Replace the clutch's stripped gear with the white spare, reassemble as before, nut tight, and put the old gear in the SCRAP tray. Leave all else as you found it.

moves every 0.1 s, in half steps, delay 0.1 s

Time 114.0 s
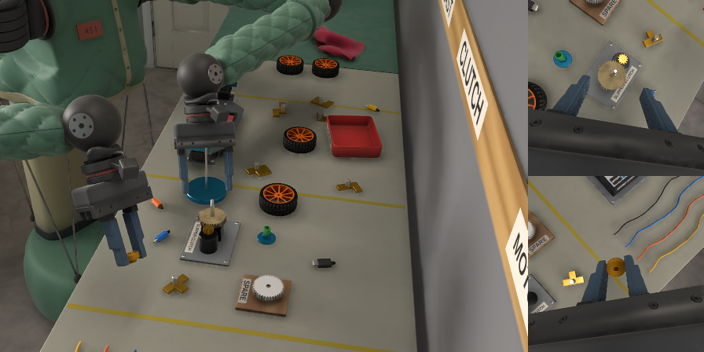C535 R458669424528584453437479425024e319645468 L482680483509584447403496477072e540630622

hold
hold
hold
L500496502
hold
L503496504
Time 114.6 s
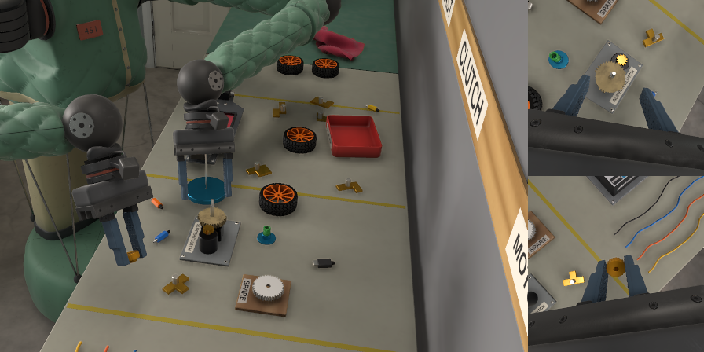C535 R458669424528584453437479425024e319645468 L483682482509584447403496478072e540631622

hold
hold
hold
L500500500
L503506495500498498500
L506516489
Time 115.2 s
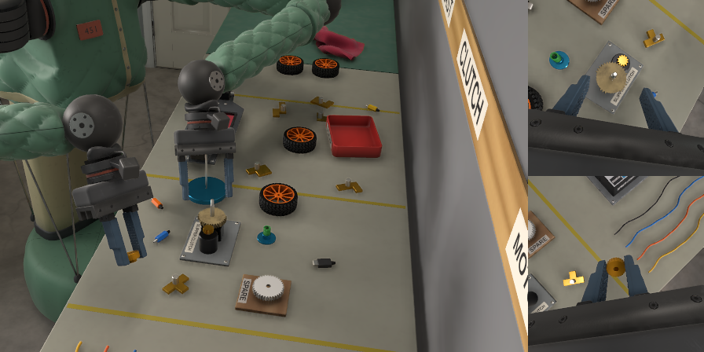C535 R458669424528584453437479425024e319645468 L483682482509584447403496477072e540631621

L508524485501496496500
L509528482501496496500
L507524483499496496500
L506518489
L505512495500498498500
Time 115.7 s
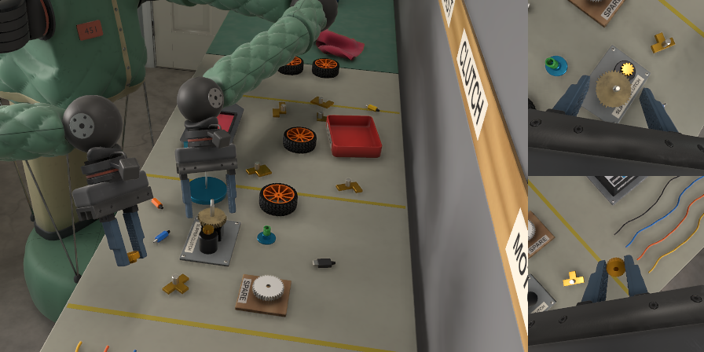C535 R458669424528584453437479425024e319645468 L485689477513584448403499474072e537634618

L504504499500498498500
hold
L498496502
L498496502500500500475
hold
hold
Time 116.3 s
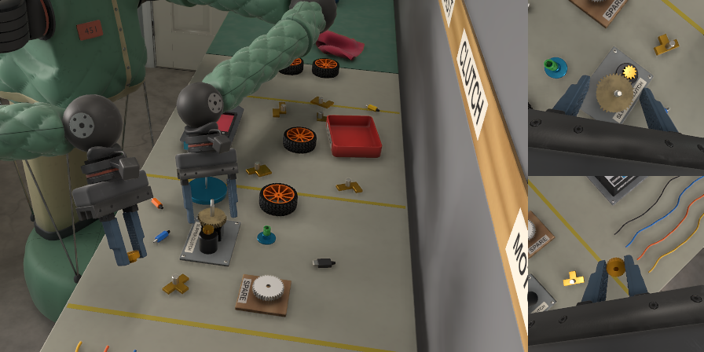C535 R458669424528584453437479425024e319645468 L486690476514584448404500474064e537634617

hold
hold
hold
L497490505
L497484505
L496472503
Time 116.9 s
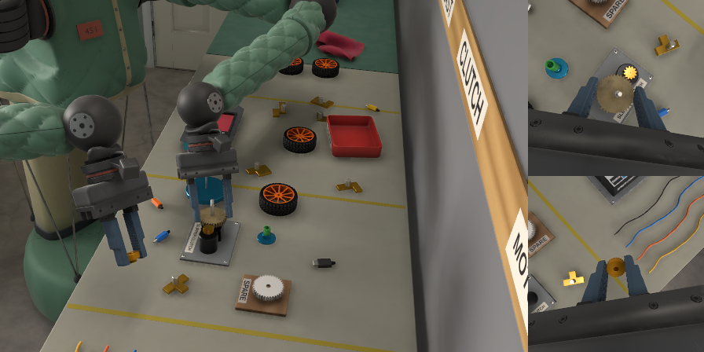C535 R458669424528584453437479425024e319645468 L486689476514584448404500473051e537633617

L496460503
L497450505
L497442505e493478493
L499440506e493472495
L504442510500498500500e496478499
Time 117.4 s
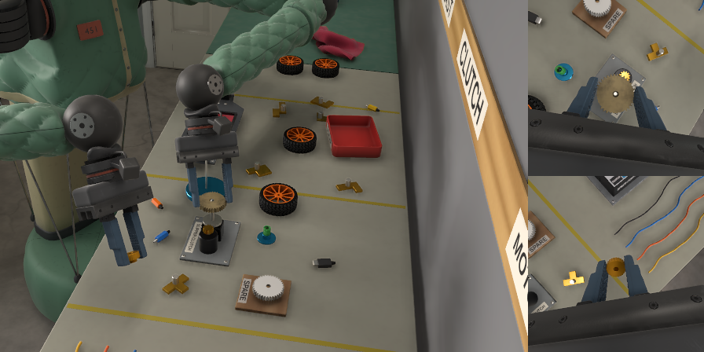C535 R458669424528584453437479425024e319645468 L486678477514584448404500474051e537627618

L518452523500494500500
L535464539500490500500
L553480560500486500500
L563488574500482500500
L573494585500478500500
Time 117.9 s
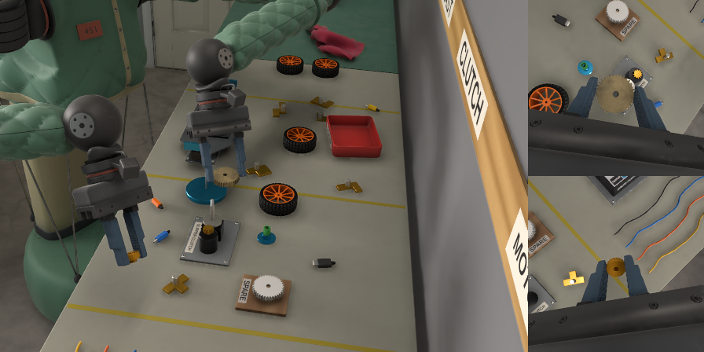C535 R458669424528584453437479425024e319646468 L496671488519584450407500464051e543623629

L574496587500478500500e536500567
L576498587500478500500e534498571
L578498588500476500500e533500574
L576500590502476500500e531506574
L574498589502478500500e526506571
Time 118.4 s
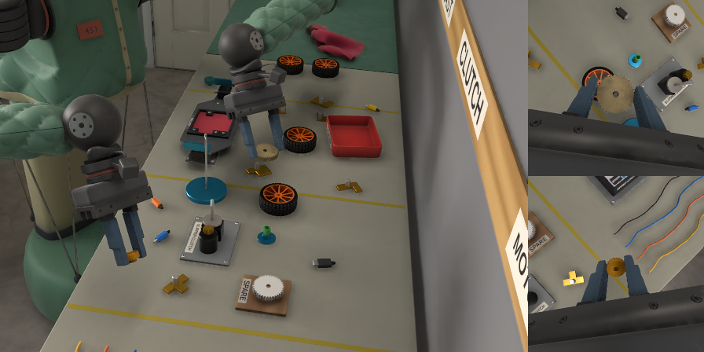C535 R458669424528584453437479425024e319645468 L515671510529584454416500446051e553621650

L576498588500478500500e525508575
L576500587500476500500e523508575
L574498589500476500500e518508570
L576498590502476500500e516508572
L576498590502478500500e515508577
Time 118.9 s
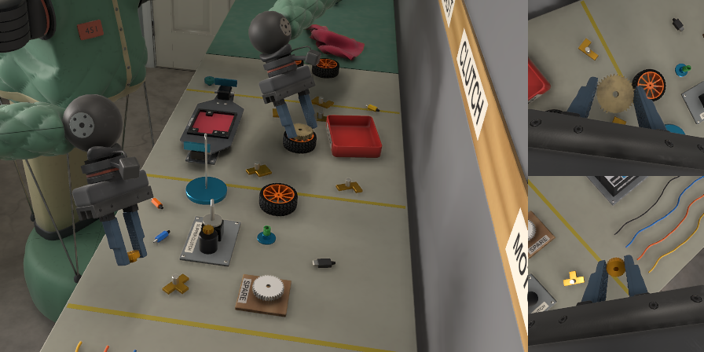C535 R458669424528584453437479425024e319646468 L535671533538584462429500430051e558622673

L576498588500478500500e513510577
L574498587500478500500e508508572
L574500591500476500500e507510574
L572504587500476500500e503512566
L569512584500478500500e503516564
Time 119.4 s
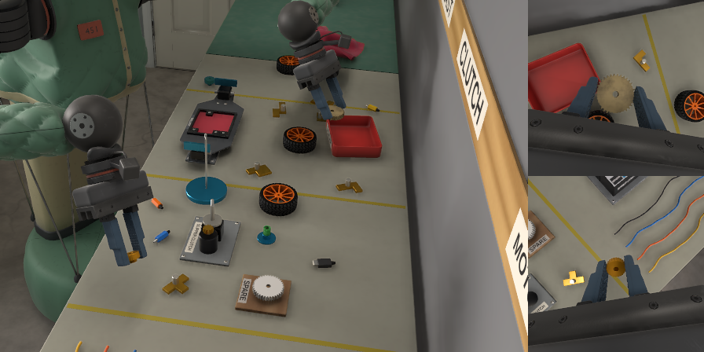C535 R458669424529584453437479425024e319646468 L554672556545584470445500417051e560623695

L564532578502478500500
L559546571500478500500
L544556553500482500500
L531556539500488500500
L516544524500492500500e501518504
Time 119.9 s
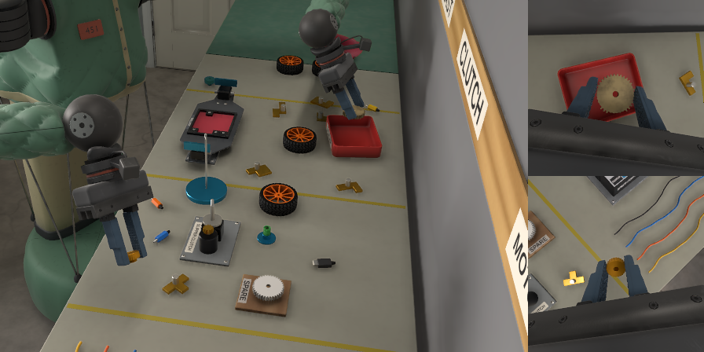C535 R458669424528584453437479425024e319646468 L566682570549584478459500409051e560628707

L508528513e501512496
L501510506
hold
hold
L500498502
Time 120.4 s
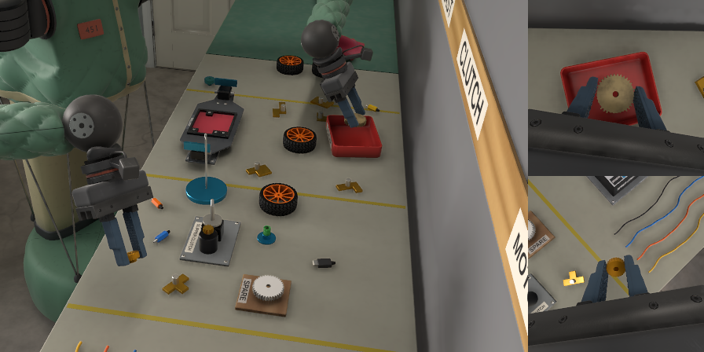C535 R458669424528584453437479425024e319645468 L568688573549584479461500408051e560631709

hold
hold
L498498502
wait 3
L500504502
L500510502
L502522500
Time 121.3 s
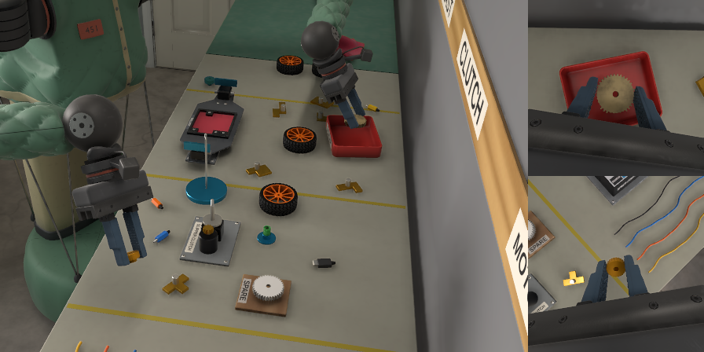C535 R458669424528584453437479425024e319645468 L568689573549584479461500408051e561632709

L502532500500500498500
L502540500
L500542500
L500534502
L500520502
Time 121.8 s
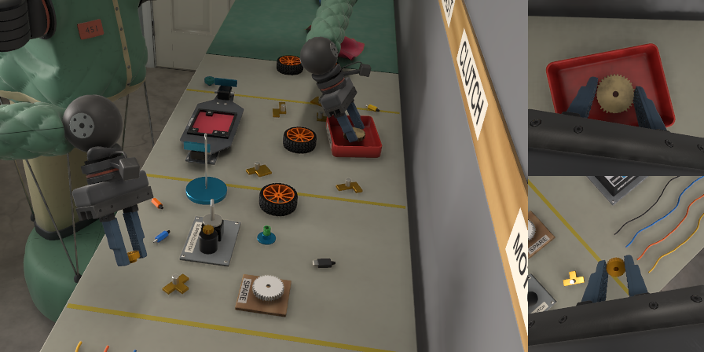C535 R458669424528584453437479425024e319645468 L569699572550584479461500408051e561637708

L501510504
L499504504
L499500504
hold
L500498502
Le500494488
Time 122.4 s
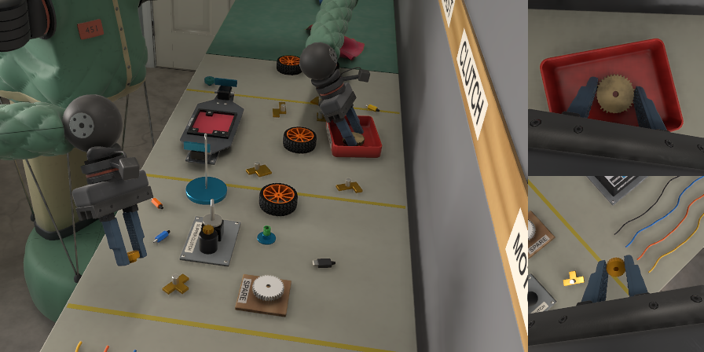C535 R458669424528584453437479425024e319645468 L569701572550584479461500408051e561638708

Re514504498
Le500504490
Re512496498
Le500516490
Re512494498
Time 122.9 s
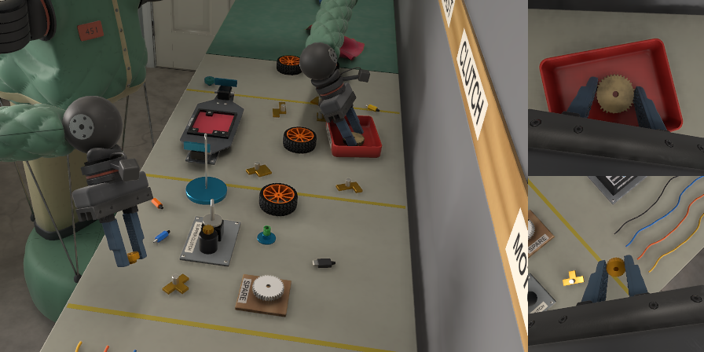C535 R458668424529584453437479425024e319646468 L569701572550584479461500408051e561635707

Le500514490
Re512492498
Le500514490
Re512492498
R499498504 L499498504500500500510
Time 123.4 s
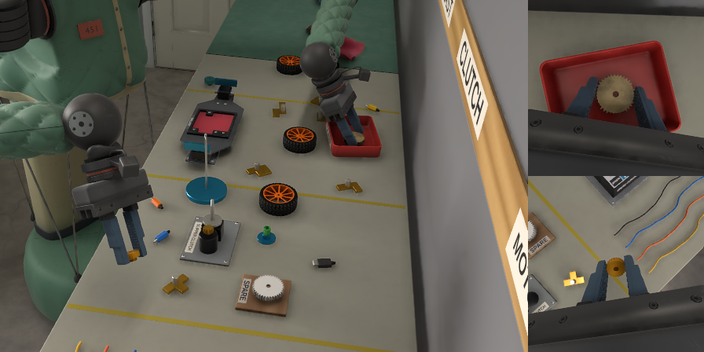C535 R458670424528584453437479425024e319647468 L569701572550584479461500408051e561636708

hold
hold
R500496502
hold
L498486502
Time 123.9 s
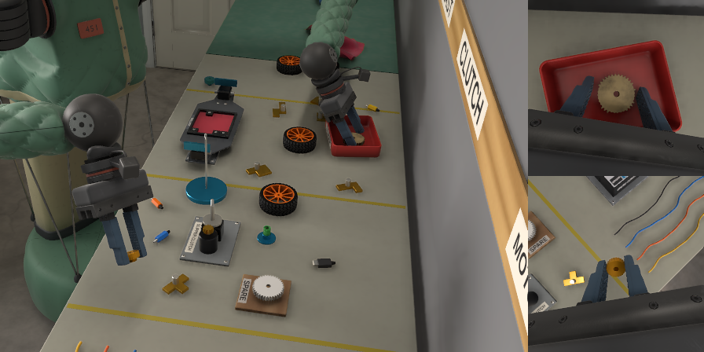C535 R458669424528584453437479425024e319645468 L569701572550584479461500408061e561635707

L498472502
L498448498
L494428491500502500500
L485414474500508500500
L478410457500512500512e499462458
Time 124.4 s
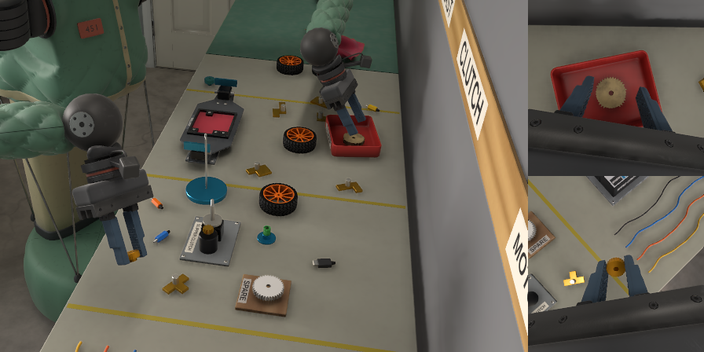C535 R458669424528584453437479425024e319645468 L567687569550584478459500409061e561630706

L471418438500514500500e500464439
L465432425500516500500e497468425
L457452414500518500500
L454470408498520500500
L451482401498520500500
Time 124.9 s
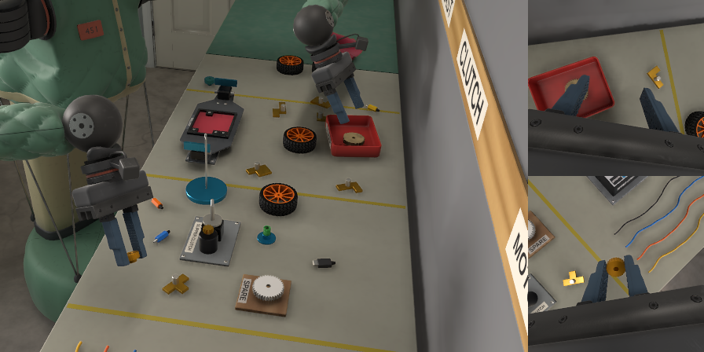C535 R458669424528584453437479425024e319646468 L558672549545584471445500416073e560622689

L453492401498518498500e491500398
L448498397498518498500e486500393
L448498397498520500500e482504396
L448498395500520500500
L450496399500518500500
